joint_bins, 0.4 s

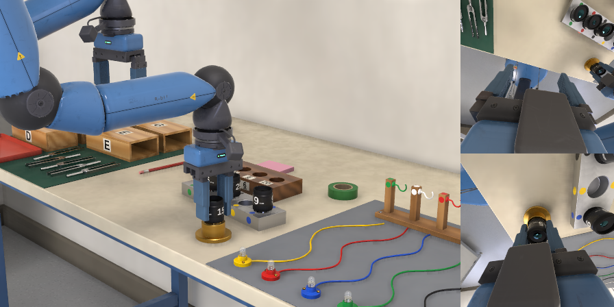R joints 17 11 83 0 -93 -93, 484 -336 50, 0 0 -100, 97 -23 0, 37. L joints -33 29 85 0 -114 33, 510 -68 218, 0 0 -100, 0 -100 0, 94. Torso joints 781. Camera -476 -1202 533, 73 63 -28, 65 -76 0

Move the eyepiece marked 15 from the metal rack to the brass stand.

128 128 128 128 128 128 163 128 128 128 128 128 128 255 128
